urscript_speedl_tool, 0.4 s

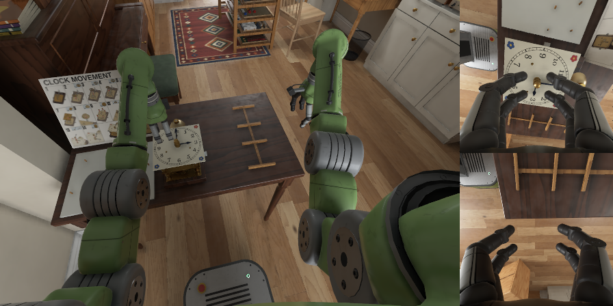R 269 533 536, 0 100 0, -22 0 98, 70, tips 19 -43 147, 18 43 147, -18 43 147, -18 -43 147. L -232 534 450, 0 100 0, -38 0 93, 30, tips 18 23 147, 18 -23 147, -18 -23 147, -18 23 147. Base. Camera 747, 0 82 57, 100 0 0

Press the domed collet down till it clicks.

speedl(in_tool([0.002, 0.000, -0.001, 0.00, 0.00, 0.00]), a=5) # right
rq_move(115) # right
set_thumb([0.000, 0.000, 0.000]) # right
set_index([0.000, 0.000, 0.000]) # right
set_middle([0.000, 0.000, 0.000]) # right
set_ring([0.000, 0.000, 0.000]) # right
speedl(in_tool([0.211, -0.011, -0.047, -0.01, -0.01, 0.02]), a=5) # left
rq_move(194) # left
set_thumb([0.000, 0.000, 0.000]) # left
set_index([0.000, 0.000, 0.000]) # left
set_middle([0.000, 0.000, 0.000]) # left
set_ring([0.000, 0.000, 0.000]) # left
set_base([0.000, 0.000, 0.000])
